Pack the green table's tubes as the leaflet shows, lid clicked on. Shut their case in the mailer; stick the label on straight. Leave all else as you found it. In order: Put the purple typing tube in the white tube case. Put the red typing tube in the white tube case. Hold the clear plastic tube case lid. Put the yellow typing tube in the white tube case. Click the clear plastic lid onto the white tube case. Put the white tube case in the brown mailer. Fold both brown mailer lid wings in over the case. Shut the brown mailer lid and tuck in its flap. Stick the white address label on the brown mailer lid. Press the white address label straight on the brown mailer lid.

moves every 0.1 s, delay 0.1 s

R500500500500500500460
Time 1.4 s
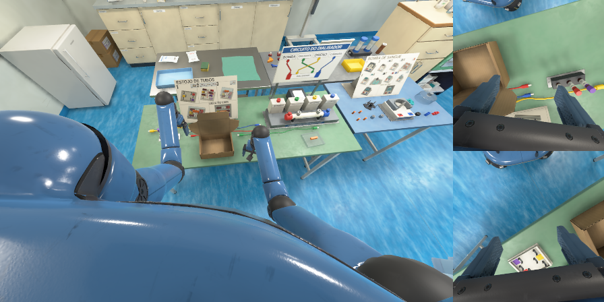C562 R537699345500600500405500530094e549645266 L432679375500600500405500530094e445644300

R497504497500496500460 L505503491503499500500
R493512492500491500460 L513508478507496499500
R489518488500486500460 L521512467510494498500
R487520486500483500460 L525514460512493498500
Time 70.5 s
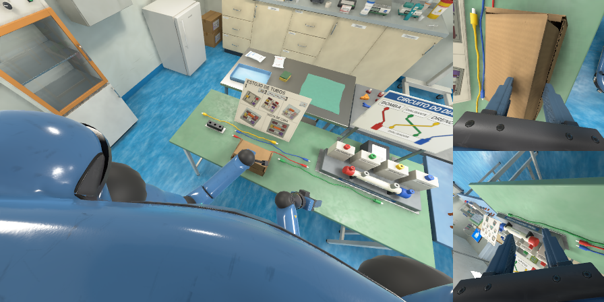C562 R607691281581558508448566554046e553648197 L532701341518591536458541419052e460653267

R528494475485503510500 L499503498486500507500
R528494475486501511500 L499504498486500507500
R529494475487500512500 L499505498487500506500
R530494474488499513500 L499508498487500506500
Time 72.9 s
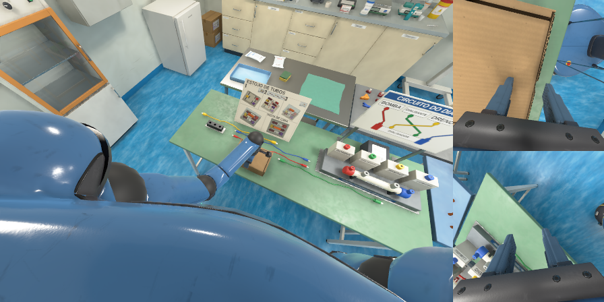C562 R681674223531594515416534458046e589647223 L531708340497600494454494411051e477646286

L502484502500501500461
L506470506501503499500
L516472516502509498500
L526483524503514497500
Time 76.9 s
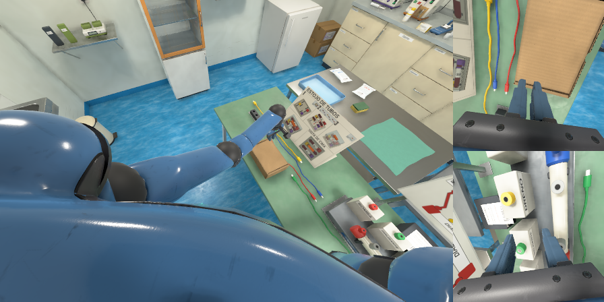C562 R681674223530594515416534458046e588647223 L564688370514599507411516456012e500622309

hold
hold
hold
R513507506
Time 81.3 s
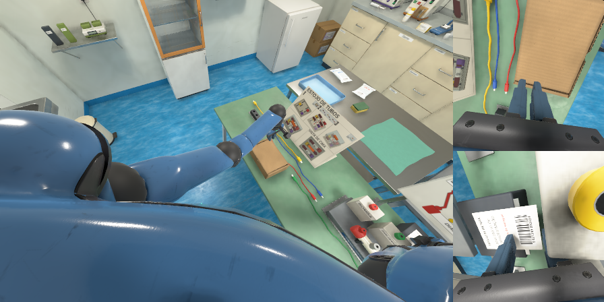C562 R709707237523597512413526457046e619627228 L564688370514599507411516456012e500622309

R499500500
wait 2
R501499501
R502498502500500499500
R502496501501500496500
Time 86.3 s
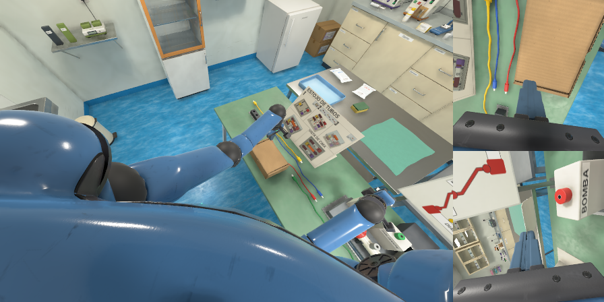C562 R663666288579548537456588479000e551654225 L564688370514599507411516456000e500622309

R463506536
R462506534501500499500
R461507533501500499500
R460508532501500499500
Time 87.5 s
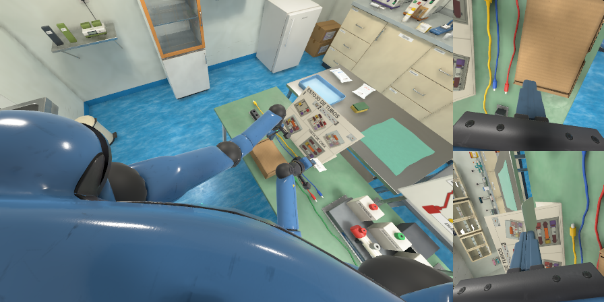C562 R607677328582542538462591482000e555654225 L564688370514599507411516456000e500622309

R456511524
R455511524500500500500
R455510524
R454510524
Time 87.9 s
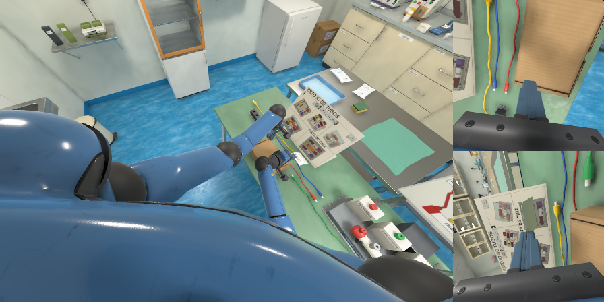C562 R587682339583541538463591483000e553653236 L564688370514599507411516456000e500622309

R454510523
R453508521500500500500
R454507519
R461506516
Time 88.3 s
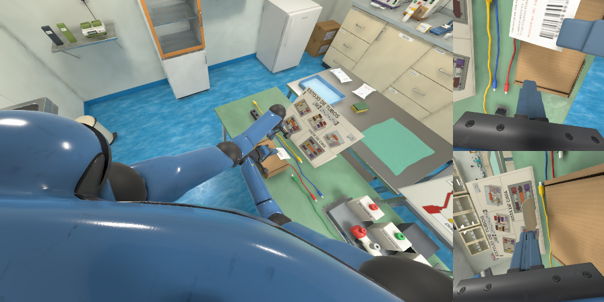C562 R566686349583540538463592483000e546650251 L564688370514599507411516456000e500622309

R470505512
R484503506
hold
hold
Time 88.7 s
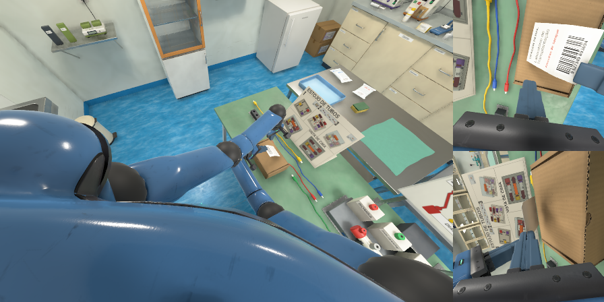C562 R555688353583540538463591483000e539646260 L564688370514599507411516456000e501622309

R501499500
hold
hold
R501506500501499500500
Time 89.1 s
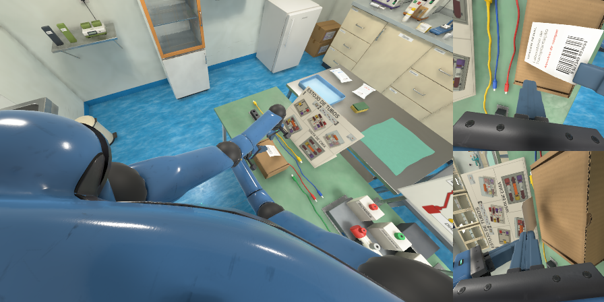C562 R555688353583541538463591483000e539646260 L564688370514599507411516456000e500622309

R503512500501498500500
R501513499
R497512498 L501501498
R494512497 L506508490
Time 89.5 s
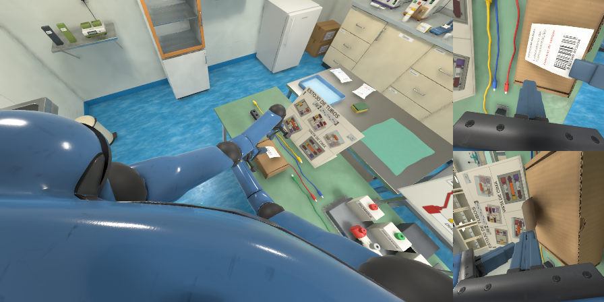C562 R555693353582541540463591483000e539646260 L564688370514599507411516456000e500622309

R493513497 L512516481500501500500
R494513497 L516522474
R495513497 L517526471500501500500
R496513498 L513530478
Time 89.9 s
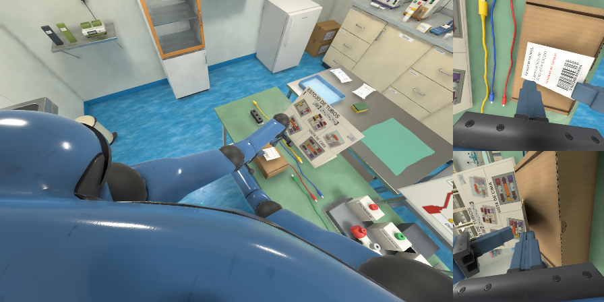C562 R553699352582540540463591483000e538645262 L570696361514599507411515457000e503623306

R498512499 L508530488500501500500
R499507500 L504523495
R499502500500500501514 L501514499
hold
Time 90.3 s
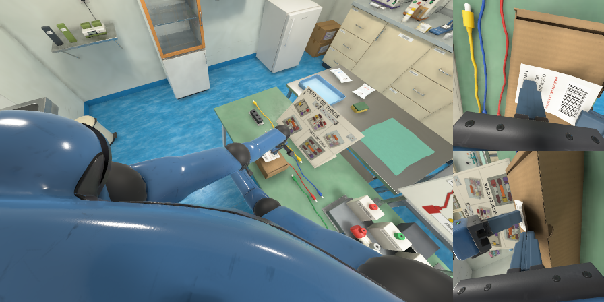C562 R552703351582541540463591483000e536644264 L573708356514599506410515458000e508618305

L500504500
hold
hold
hold
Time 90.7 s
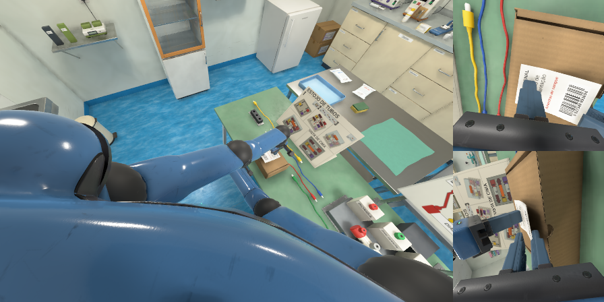C562 R552703352582541540463591483014e537644264 L574708356514599506410515458000e510616307

hold
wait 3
R502501502 L499504500
hold
hold
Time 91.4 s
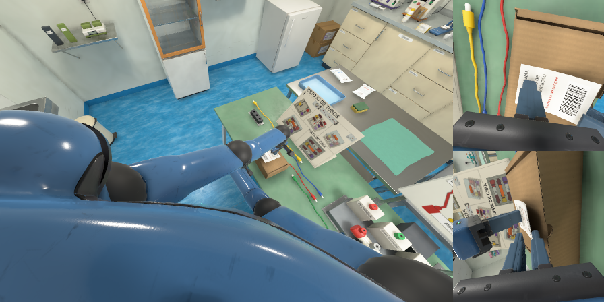C562 R552703352582541540463591483014e537644264 L574708356514599506410515458000e509616307

hold
R493499497
R485498493
R482498490
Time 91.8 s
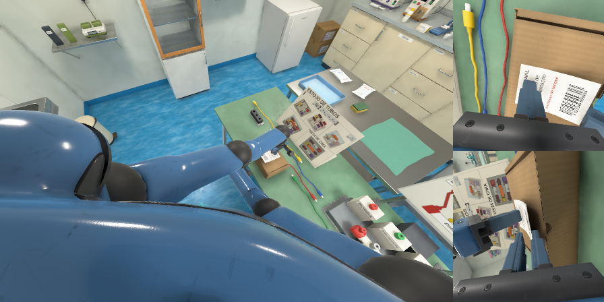C562 R550702351582541540463591483014e536644264 L573708356514599506410515458000e509616307

R485498487
R497496477
R509494466500500500540 L499503500
R516495463500500500540 L495497498
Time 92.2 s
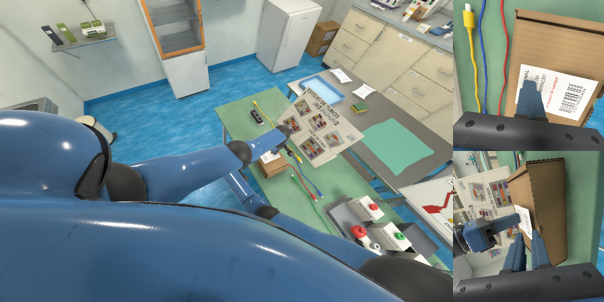C562 R546701342582541540462591483014e537646258 L574708356514599506410516458000e510616306

R517495465500500500540 L490490496
R518492466500500499538 L485490494
R521487465 L479500491
R524483464 L479509491
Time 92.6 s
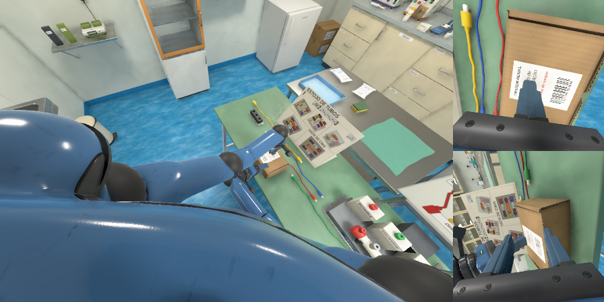C562 R553698326582541540462591483054e546652239 L568705354514599506410516458000e501627301

R526480465 L489511495
R525480470 L498508498
R521484476 L501505500
R514490484 L499499499
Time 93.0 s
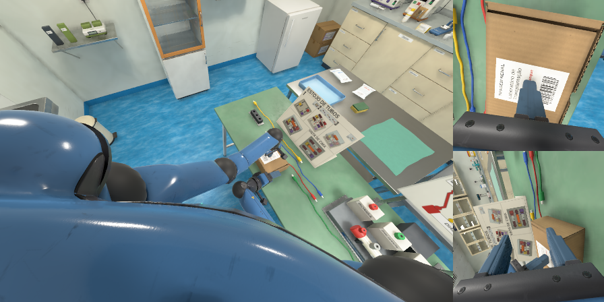C562 R563690313582541540462591483060e558653223 L565708352514599507410516458000e497632298

R507496494 L494486497
L487484494
L479499491
L479512490
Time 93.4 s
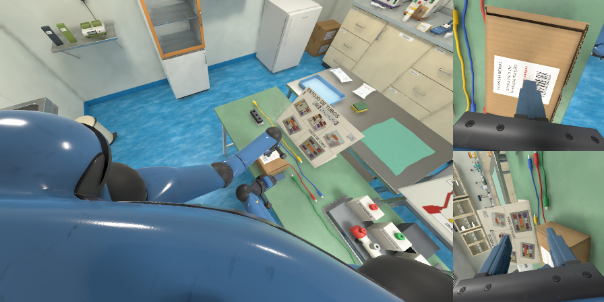C562 R566687308582541540463591483060e560653217 L560704350514599507410516458000e493636295

L489514494
L498511499
hold
hold
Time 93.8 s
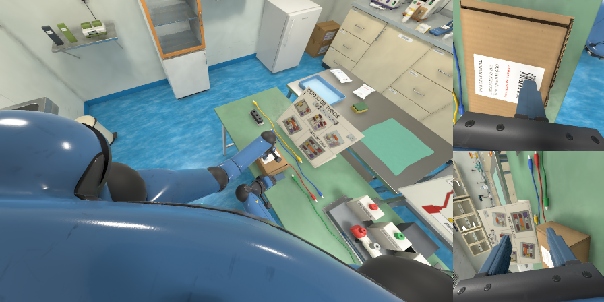C562 R567687309582541540463591483060e561653218 L557708348514599506410516458000e489639292

hold
hold
L500490502501500499500
L499474503501500498540
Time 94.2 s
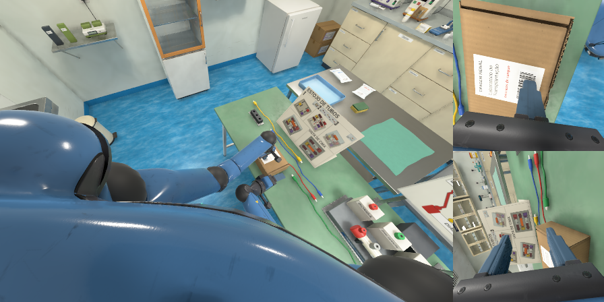C562 R567687309582541540463591483060e561653218 L556708348514599506410515458000e489639292

L496462507502500496540
L491459510503500495540
L490464510502500495540
L492473508502500495540
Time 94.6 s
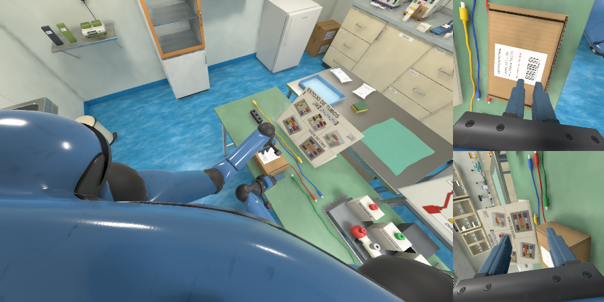C562 R566687309582541540463591483060e560653218 L553691352520597510412523459025e485642291

L496486504501500497528
R500500500
hold
hold
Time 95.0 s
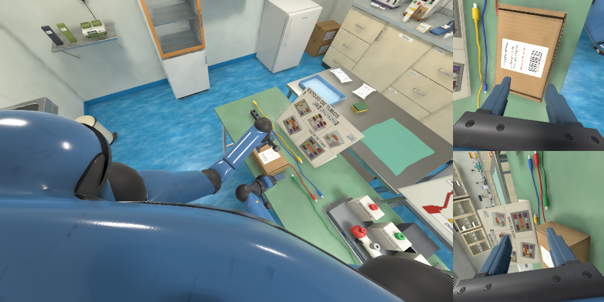C562 R566687308582541540463591483060e561653218 L552686353524597511413526459060e483643291

hold
hold
hold
hold
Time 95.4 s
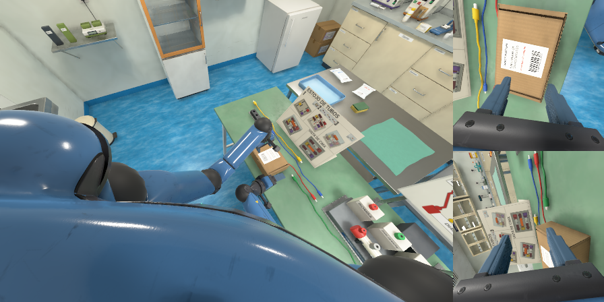C562 R566687309582541540463591483060e561653218 L552686353524597511412526459060e483643291

hold
hold
hold
hold
hold
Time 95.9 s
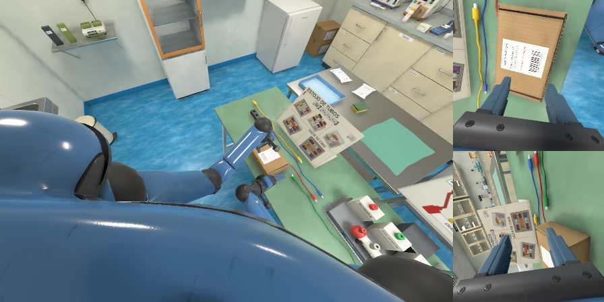C562 R566687309582541540463591483060e560653218 L552686353524597511412526459060e483643291

hold
hold
hold
hold
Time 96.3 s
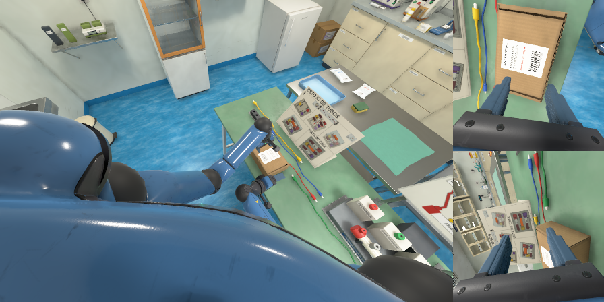C562 R566687309582541540463591483060e561653218 L552686353524597511413526459060e483643291

hold
hold
hold
hold
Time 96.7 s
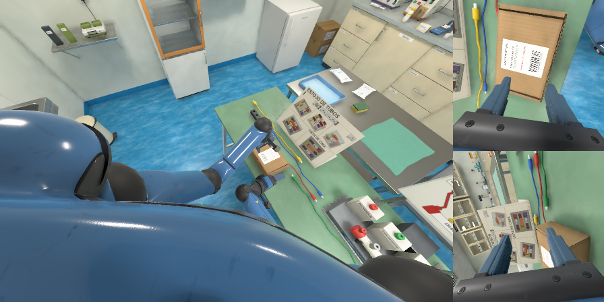C562 R566687309582541540463591483060e561653218 L552686353524597511412526459060e483643291

done
